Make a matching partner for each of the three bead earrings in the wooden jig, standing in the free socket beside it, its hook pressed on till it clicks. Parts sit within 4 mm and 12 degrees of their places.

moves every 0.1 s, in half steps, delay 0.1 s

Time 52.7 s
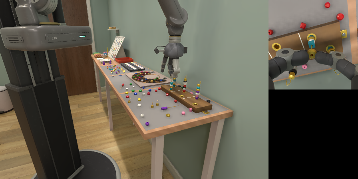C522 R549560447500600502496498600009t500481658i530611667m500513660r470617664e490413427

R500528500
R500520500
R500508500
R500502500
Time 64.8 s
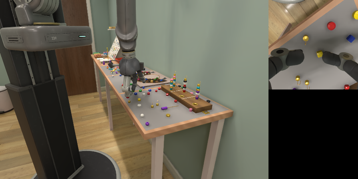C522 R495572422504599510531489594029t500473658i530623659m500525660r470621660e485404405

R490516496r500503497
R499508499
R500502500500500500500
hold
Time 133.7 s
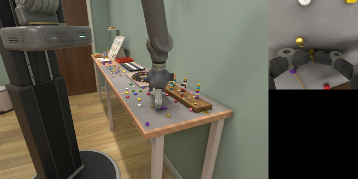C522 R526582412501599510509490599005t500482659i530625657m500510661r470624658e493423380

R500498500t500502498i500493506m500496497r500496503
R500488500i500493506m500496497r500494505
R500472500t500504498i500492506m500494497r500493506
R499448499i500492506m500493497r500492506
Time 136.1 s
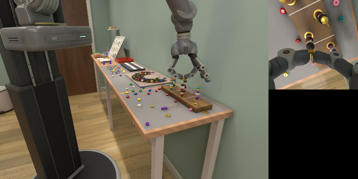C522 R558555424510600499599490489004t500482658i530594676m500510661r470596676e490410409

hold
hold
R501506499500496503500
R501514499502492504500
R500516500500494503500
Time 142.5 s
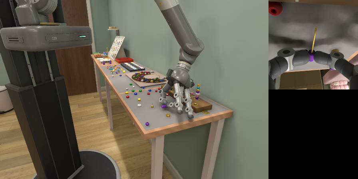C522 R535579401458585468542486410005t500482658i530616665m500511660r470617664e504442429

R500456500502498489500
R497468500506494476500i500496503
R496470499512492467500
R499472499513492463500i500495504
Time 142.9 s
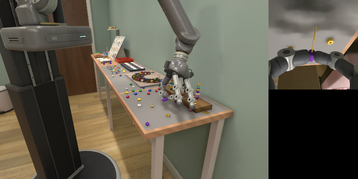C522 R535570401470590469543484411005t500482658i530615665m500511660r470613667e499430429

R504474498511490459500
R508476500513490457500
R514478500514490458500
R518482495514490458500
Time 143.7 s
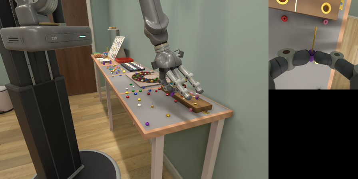C522 R542562401533594490544475414005t500482658i530611668m500511660r470613667e485406421

R535506495523486461500e524520421
R537508496526486464500
R539510496527484465500
R541512494529482466500
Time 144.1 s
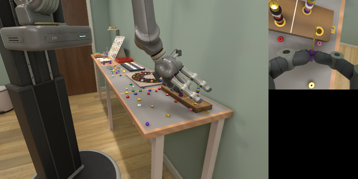C522 R551563401557582509546477414005t500482658i530611668m500511660r470613667e489409405

R544514494533480471500
R546516494534478472500e514582379
R548522493535478475500e512592393
R545526496532478481500
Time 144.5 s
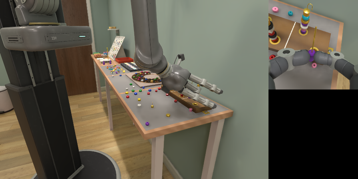C522 R561566401570562535554486417005t500482658i530611668m500511660r470613667e493423381

R530524495522484488500
R511520494511490494500
R503512497506496497500
R500506500
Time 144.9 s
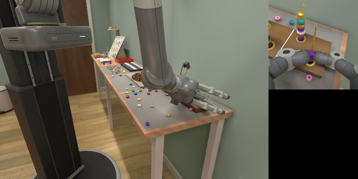C522 R566570400570551550562493422005t500482658i530611668m500511660r470613667e494438367

hold
hold
R501506499503500500500
R501512499504500501500
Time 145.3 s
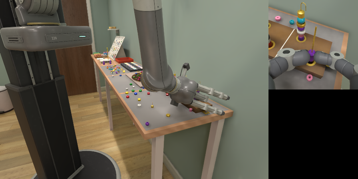C522 R566570400570550551562493422005t500482658i530611668m500511660r470613667e494439366

R501514499
R500512500
R500512500
R500512500
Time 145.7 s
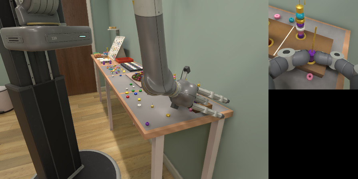C522 R566573400570550552562495422005t500482658i530611668m500511660r470613667e495442365

R500512500
R500512500
hold
hold
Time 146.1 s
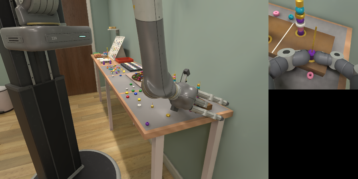C522 R566576400569550552562495422005t500482658i530611668m500511660r470613667e495445364

hold
Rm500498499r500503498
Rt500501500m500499500r500501499
Rt500499500m500501500r500501500
Rt500497500m500502500r500499501
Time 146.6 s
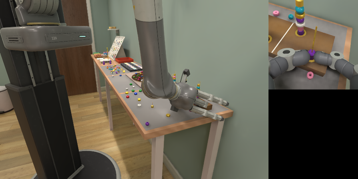C522 R566576400570550552562495422005t500482658i530611668m500511660r470614666e495445364

Rt500496500m500504500
Rt500495500i500501499m500506500r500499500
Rt500491500i500507495m500512500r500505496
Rt500494500i500510492r500509493
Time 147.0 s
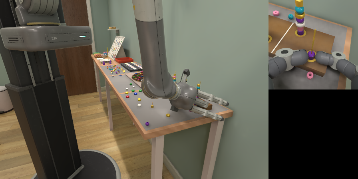C522 R566576400570550552562495422012t500479658i530611668m500514660r470613667e495445364

Ri500510492r500510492
Ri500507494
Rt500499500i500505496r500504497
hold
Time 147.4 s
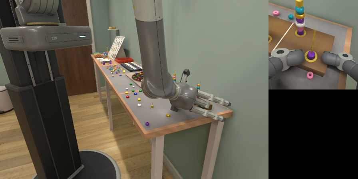C522 R566576400570550552562495422027t500473658i530621660m500524660r470622659e495445364

Rr500502498
hold
R500498500
R499490499497502506500
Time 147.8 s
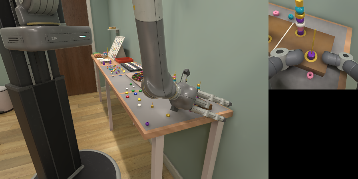C522 R566576400570550552562495422029t500472658i530624657m500525660r470624657e495445364

R499482499492506514500
R493482496485514525500
R487486491478518532500
R481494488476520535500e500426585
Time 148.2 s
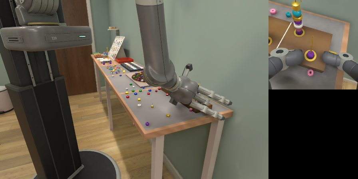C522 R565573399565563543557497418029t500472658i530624657m500525660r470624657e495436370

R481502488474522533500e502440589
R484510488473524532500e505458592
R487516491474524531500e507474595
R493518496478518523500e508490576
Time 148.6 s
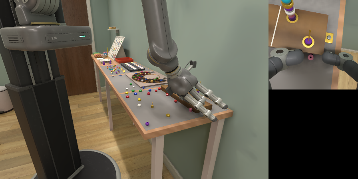C522 R561574396553583519543493410029t500472658i530624657m500525660r470624657e496423388

R497516500486512515500e509502552
R499510499493506507500e505504530
Re502502513
hold
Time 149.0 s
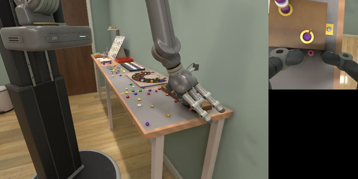C522 R560577396546589508537490408029t500472658i530624657m500525660r470624657e497422399

hold
R500506500t500505500m500495500
R500510500t500506500
R500514500m500495500
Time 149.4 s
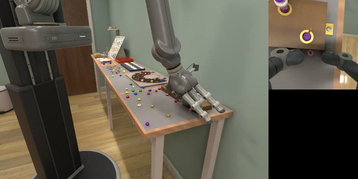C522 R560578395546589508537490408025t500474658i530624657m500523660r470624657e498423400

R500514500t500504500m500495500
R499514501t500503500m500495500
R499512501t500503500m500495500
R500508500t500504500m500495500
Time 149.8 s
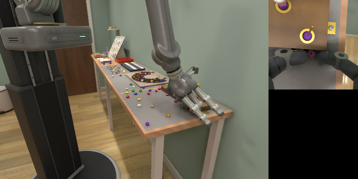C522 R560581396546589508537490408014t500479659i530624657m500517660r470624657e499425400

R500504500t500504500m500495500
Rt500505499m500495500
Rt500505499m500495500
Rt500502499m500498500
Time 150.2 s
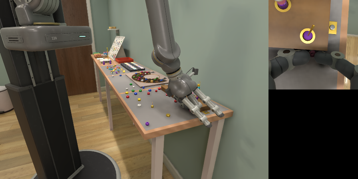C522 R560582396546589508537490408005t500483659i530624657m500512661r470624657e500426400

Ri500499501m500497498r500498502
R499500499t500500498i500496503r500494505
R493494496t500502498i500495504m500495497r500493506
R486484495i500495504
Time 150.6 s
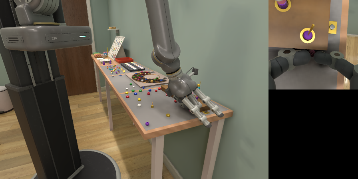C522 R560581396546589508537490408005t500483658i530622660m500511660r470621660e499426400

R479464494500502500500t500503499i500493506r500494504
R480444495501502501500i500492506
R494428503503502503500i500495504r500496503
R513420512506502505500i500499500r500496503
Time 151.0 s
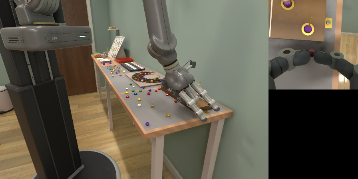C522 R556572395545589508536490407004t500483658i530614666m500511660r470614665e495419399

R528426520506502505500i500499500
R536434520506502505500
R536448520506500505500i500497502
R533460514506500505500
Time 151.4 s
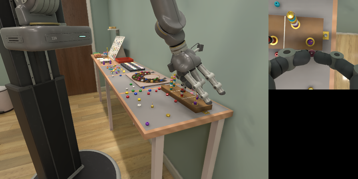C522 R562557399542590511534495406004t500483658i530612667m500511660r470611668e486409387

R522484509
R510502504
R502508504
hold
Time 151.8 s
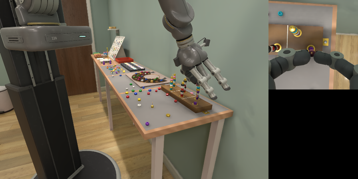C522 R566554401540591513535498406004t500483658i530610668m500511660r470611668e483410377

hold
R499510499501500496500
R501518499503500491500
R500518500
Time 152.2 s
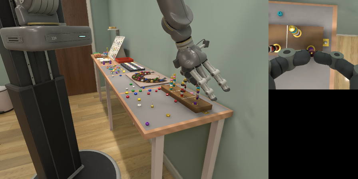C522 R566556400542590513535498406004t500483658i530610668m500511660r470611668e484410378

R499516499500500497500
R499518499
R500524500e518512528
R501534501e522520529
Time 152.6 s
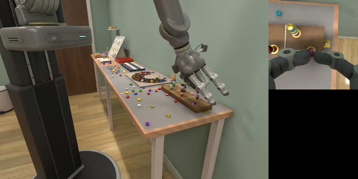C522 R566560400544589514535497406004t500483658i530610668m500511660r470611668e487412383

R500540500e525526526
R499542499
R501538499
R500530500
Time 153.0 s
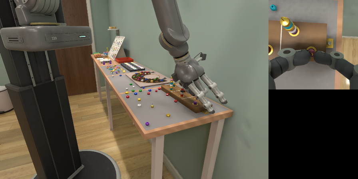C522 R566569401544589514535498406004t500483658i530610668m500511660r470611668e492417388

R500520500
R499510499
hold
hold
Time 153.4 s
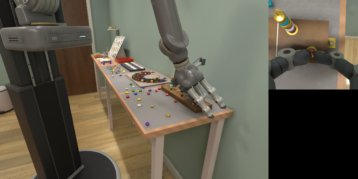C522 R566572400544589514535497406004t500483658i530610668m500511660r470611668e495421390

hold
Rt500501499m500498499
Rt500499500m500499500
Rt500498500m500502500
Rt500497500m500503500
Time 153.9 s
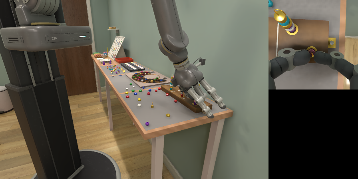C522 R566572400544589514535497406005t500483658i530610668m500511660r470611668e495421391

Rt500494500i500503498m500509500r500503498
Rt500490500i500509494m500513500r500508494
Rt500492500i500511492r500511492
Ri500510492r500510492
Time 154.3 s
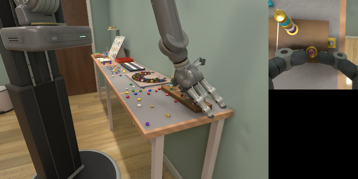C522 R566572400544589514535497406017t500478658i530613666m500518660r470613666e495421391

hold
Ri500505496r500503497
Rr500504496
hold
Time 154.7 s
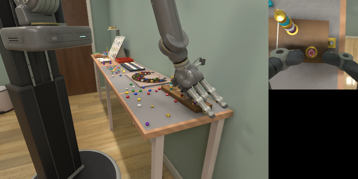C522 R566572400544589514535497406029t500472658i530621661m500525660r470620661e495421391

Rt500501500
hold
R499492499
R491482497
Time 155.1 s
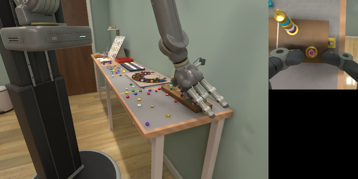C522 R566572400544589514535497406028t500473658i530625657m500525660r470621660e495421391

R484472493499494499500
R480466492491484497500
R479468494484470496500
R477472498479456496500
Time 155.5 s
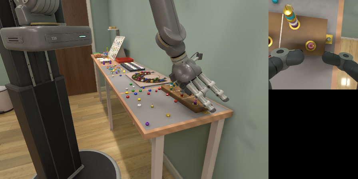C522 R562566399544589514543492410028t500473658i530625657m500525660r470621660e492415390

R472476495474448495500e485472527
R467480497473446494500
R462486506474446495500
R461492507474446495500
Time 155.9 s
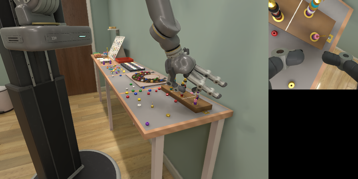C522 R556561399543589513573475436028t500473658i530625657m500525660r470621660e488409397

R458496504473446497500
R456498506473446497500
R455502510474446498500
R452508510476446499500e496498551
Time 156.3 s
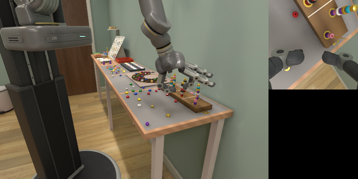C522 R546560400540591513590463478028t500473658i530625657m500525660r470621660e486406407

R449510510475444501500e496500554
R448510512476444502500e496502551
R444512513477444504500
R440514515476442505500
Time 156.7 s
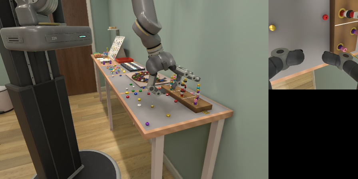C522 R535562403534593512590464525028t500473658i530625657m500525660r470621660e486405418

R435516516479442508500
R428516518481444512500e493506548
R423522518481446515500
R417530521482450519500
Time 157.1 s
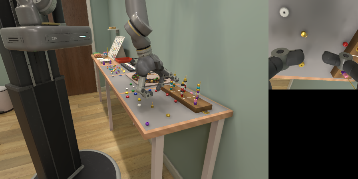C522 R519566407523597510571477566028t500473658i530625657m500525660r470621660e484406429

R428540518487458523500
R448548512491470522500
R472544507495484517500e523540519
R489532503
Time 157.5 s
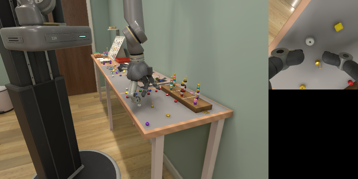C522 R505575410506600505551493586028t500473658i530625657m500525660r470621660e486412436

R497518503499498504500
R499508499
hold
hold
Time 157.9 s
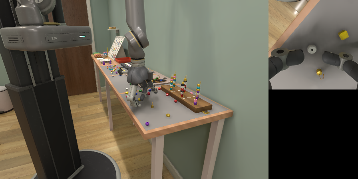C522 R505578410502600504550495586028t500473658i530625657m500525660r470621660e489416438

hold
R500508500t500505500m500495500r500504496
R501516501
R501518501m500495500
R500516500t500503500m500495500r500504496
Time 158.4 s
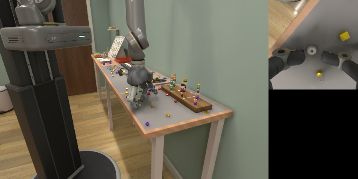C522 R505580411502600504550495586022t500476658i530625657m500522660r470621661e490418438

R499512499t500503500m500495500
R499508499t500503500m500495500
Rt500504500m500495500
Rt500504500m500495500
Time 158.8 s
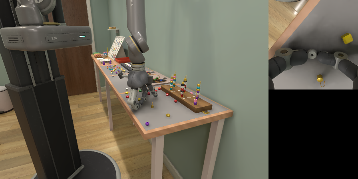C522 R505583410502600504550495586014t500479658i530625657m500516660r470620661e492421438

Rt500500499i500499500m500498499
Rt500500498i500496503m500497497r500502498
Ri500493506r500499500
Rt500503499m500496499r500499501
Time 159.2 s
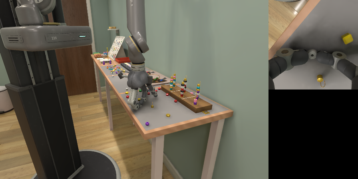C522 R505583410502600504550495586011t500480658i530623658m500515660r470620662e492421438

R500498500i500494505
R500488500501498499500i500494505r500501499
R503478500500492500500m500497499
R518460498500476500500i500496503e477470504
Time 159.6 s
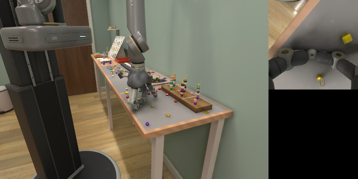C522 R505582411503600505549495587010t500480658i530616664m500514660r470617663e491420438

R539446496500458500500i500499500r500498501e473466511
R561446491499448501500i500501499r500497502e478478515
R580454487499442501500i500499500r500496503e488494519
R590460486497440500500i500497502m500497498r500496503
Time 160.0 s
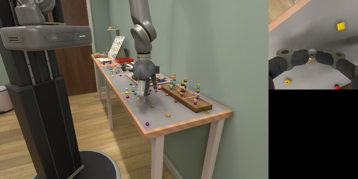C522 R513572409501600505523495597010t500481658i530613666m500514661r470615665e486413440

R592464487497440500500
R592468487499440499500
R592468487499440499500
R592468487499440499500
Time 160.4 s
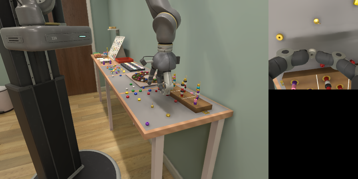C522 R533563406499600504477496597010t500481658i530610668m500514660r470611668e487416441

R592468487499440499500
R589470487499442499500
R583474487499448499500
R569484491500456497500
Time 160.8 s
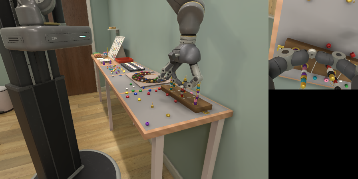C522 R553556403498600502435497576010t500481658i530610668m500514660r470611668e491420438

R555492494500466497500
R532504495501480499500
R514512500501490499500
hold
